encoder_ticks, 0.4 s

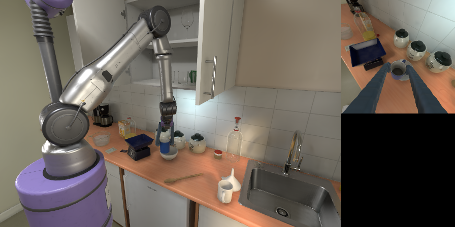R joints -18 43 132 -62 -32 8, 572 376 1068, 16 54 -83, 96 -28 -1, 79. Torso joints 430. Camera 170 -664 1652, 38 87 -30, 92 -40 0
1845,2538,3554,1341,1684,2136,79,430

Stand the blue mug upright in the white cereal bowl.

1825,2555,3501,1354,1700,2182,67,430
